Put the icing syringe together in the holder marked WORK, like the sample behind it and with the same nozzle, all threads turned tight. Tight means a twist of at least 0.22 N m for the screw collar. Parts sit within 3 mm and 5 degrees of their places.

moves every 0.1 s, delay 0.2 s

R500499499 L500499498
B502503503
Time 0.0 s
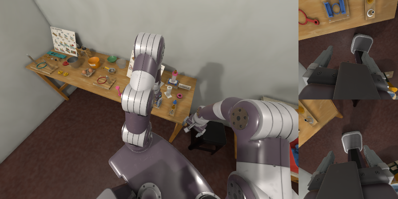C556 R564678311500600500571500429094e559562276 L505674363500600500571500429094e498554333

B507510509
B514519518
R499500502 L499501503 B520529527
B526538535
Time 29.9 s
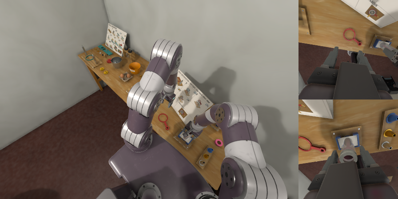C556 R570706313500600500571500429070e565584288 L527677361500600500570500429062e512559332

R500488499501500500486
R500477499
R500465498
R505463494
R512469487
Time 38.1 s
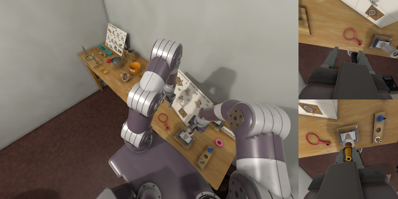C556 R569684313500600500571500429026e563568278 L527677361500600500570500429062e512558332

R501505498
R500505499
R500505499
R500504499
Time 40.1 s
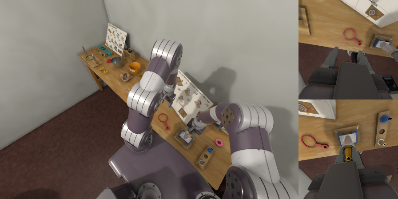C556 R570694313500600500571500429026e564575283 L528677361500600500570500429062e512558333

hold
hold
R500499498500500500524
hold
hold
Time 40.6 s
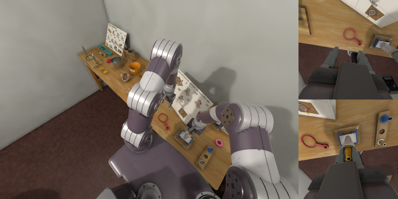C556 R570694313500600500571500429026e564575282 L527677361500600500570500429062e512558332

hold
R499497499
R499491499
R500482499500500500536
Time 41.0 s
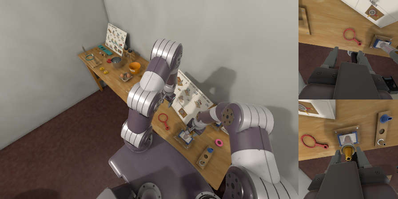C556 R570694313500600500571500429050e564575282 L527677361500600500570500429062e512558332

R502470499500499500500
R507465498500496500500
R517472496500493500500
R530484494500489500500
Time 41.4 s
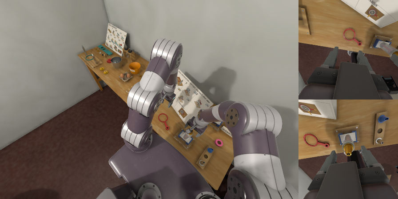C556 R570687313500600500571500430086e563570279 L527677361500600500570500429062e512558332

R543500492500483500500
R550512492500480500500
R548519492500479500500
R542520492500480499500
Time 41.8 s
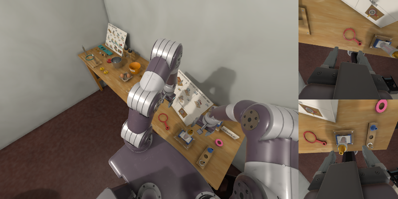C556 R582680311500600500582500442086e570566275 L528677361500600500570500429062e512558333

R534518493500482499500
R527515494500485499500
R524514495500487499500
R526516495500485499500
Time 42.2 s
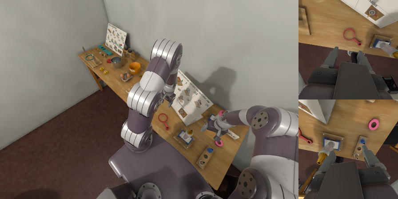C556 R599688308499600500595501468086e581573275 L527677361500600500570500429062e511558332

R534522494501481500500
R541528493501477500500
R543533492500476499500
R542536492500476499500
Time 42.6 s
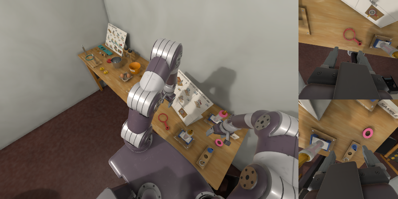C556 R612695307499600500600501491086e591581276 L527677361500600500570500429062e512558332

R538538493501478499500
R532540493501481499500
R523538495500485499500
R514533497500489499500
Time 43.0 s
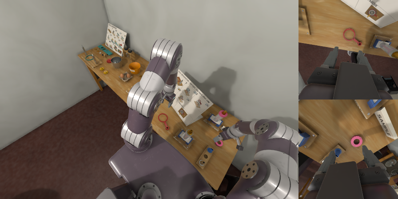C556 R629710304499600500597501525086e602597275 L527677361500600500570500429062e511558332

R506527498
R502519499
R500509499501500499500
R499502499
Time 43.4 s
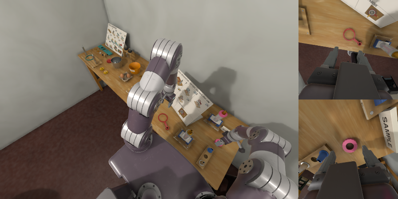C556 R636725303499600499591501541086e606612274 L527677361500600500570500429062e511558332

hold
R499500499
hold
hold
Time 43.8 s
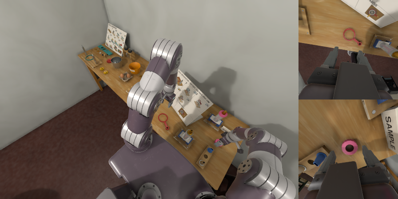C556 R636727303500600500591500541086e607615274 L527677361500600500570500429062e511558332

hold
R500504500
R501509501
R502514502
R502515502
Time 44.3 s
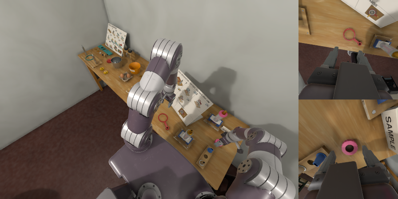C556 R636728303500600500591500541086e607616274 L527677361500600500570500429062e511558332

R501513500
R500508499
R500503499
hold
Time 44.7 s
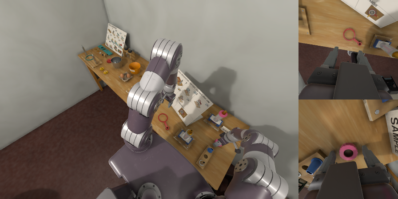C556 R637735304499600500591500541086e607623274 L527677361500600500570500429062e511558332

hold
R499499500500500500460
R499499500500500500460
R499499499500500500460
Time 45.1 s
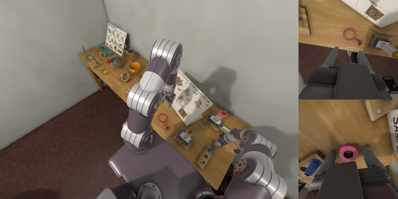C556 R637736304500600500591500541086e607624274 L527677361500600500570500429062e511558332

R500499499500500500460
R500499499500500500490
R500499499500500500490
R499499499500500500490
hold
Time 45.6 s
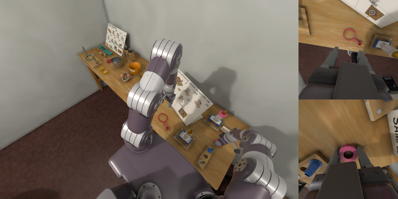C556 R637736304500600500591500541055e607624274 L527677361500600500570500429062e511558332

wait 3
R499493499
R497485499500498499500
R489475500500491500500
R480467500500483500500
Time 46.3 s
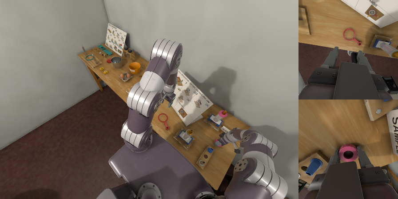C556 R637734304500600500591500541055e607623274 L527677361500600500570500429062e511558332

R472461501500475500500
R466459501500469501500
R462460501499464501500
R461461501499461501500
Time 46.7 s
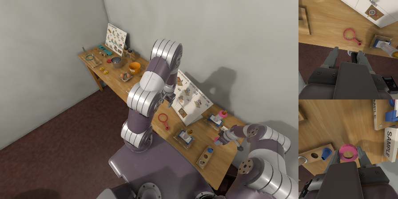C556 R628720304501600501576499565055e603607276 L527677361500600500570500429062e511558332

R462463501499460501500
R464466501499461501500
R467471501500465501500
R473476501500471501500
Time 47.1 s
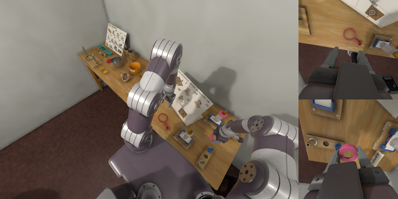C556 R612704305501600500531500595055e593589277 L527677361500600500570500429062e511558332

R478481500500477501500
R480483499499479501500
R476480500499475500500
R469474501500469500500
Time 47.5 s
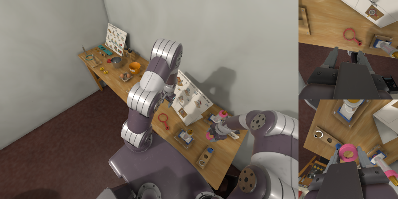C556 R602695306500600500491500600055e585578276 L527677361500600500570500429062e511558332

R462469501500464501500
R458468501500462501500
R456470501500464501500
R457475501500468501500
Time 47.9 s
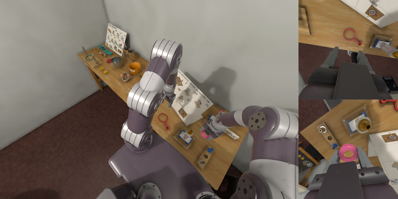C556 R588684306501600500447500585055e576569274 L527677361500600500570500429062e511558332

R462485501500474501500
R468496500500481501500
R478508500500488501500
R488516499500493501500
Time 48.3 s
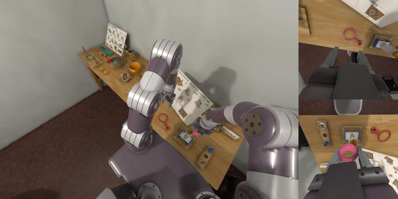C556 R572676307501600500417500555055e564561271 L528677361500600500570500429062e512558332

R496516499500496500500
R499511499
hold
hold
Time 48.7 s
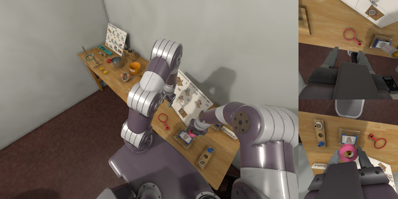C556 R567682307500600500411500546055e561564273 L528677361500600500570500429062e512558332

hold
hold
hold
hold
R500500499
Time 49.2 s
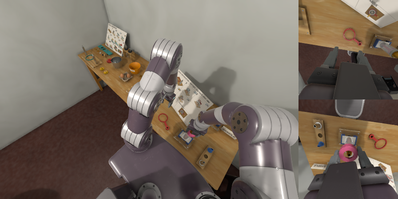C556 R567682307500600500411500546055e561565274 L528677361500600500570500429062e512558332

hold
hold
hold
R503501503
R505505508
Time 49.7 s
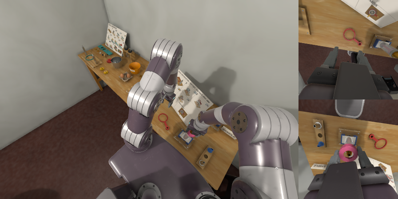C556 R567683307500600500411500547055e561565274 L528677361500600500570500429062e512558332

R506511511
R506515511
R504517506
R502518501
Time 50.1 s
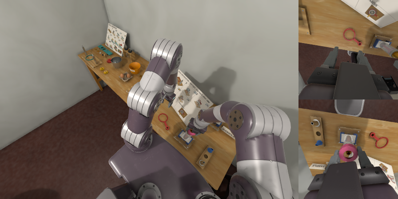C556 R569686311500600500411500546055e562568277 L528677361500600500570500429062e512558332

R500516498
R499514498
R500511499
R500508499
